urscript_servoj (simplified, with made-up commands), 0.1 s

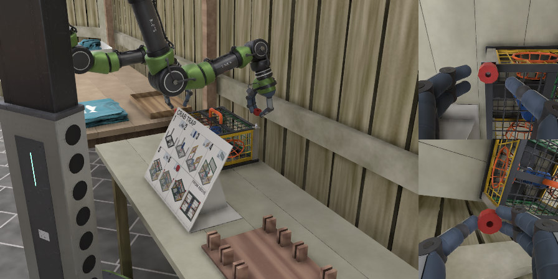R joints 31 9 96 -18 -92 -107, 490 -453 1032, 22 28 -94, 21 92 32, 21, tips 0 -19 146, 12 18 146, -12 20 146. L joints -29 16 78 8 -56 167, 554 -55 980, -2 2 -100, 77 -64 -3, 44, tips 0 31 145, 12 -30 147, -12 -30 147. Torso joints 832. Base. Camera -1006 -1081 1582, 81 45 -38, 49 -87 0
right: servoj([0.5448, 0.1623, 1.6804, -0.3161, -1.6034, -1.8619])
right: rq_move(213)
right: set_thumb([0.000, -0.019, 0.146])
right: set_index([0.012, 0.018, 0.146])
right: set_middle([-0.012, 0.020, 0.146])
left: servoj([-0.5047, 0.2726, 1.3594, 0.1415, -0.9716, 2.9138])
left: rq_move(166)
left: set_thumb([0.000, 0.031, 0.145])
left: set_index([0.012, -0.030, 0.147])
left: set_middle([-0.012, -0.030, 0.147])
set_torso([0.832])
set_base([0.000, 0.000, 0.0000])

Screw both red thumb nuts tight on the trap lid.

right: servoj([0.4761, 0.2027, 1.6599, -0.2955, -1.4660, -2.1932])
right: rq_move(243)
right: set_thumb([0.000, -0.009, 0.142])
right: set_index([0.012, 0.010, 0.143])
right: set_middle([-0.012, 0.010, 0.143])
set_base([0.000, 0.000, 0.0002])
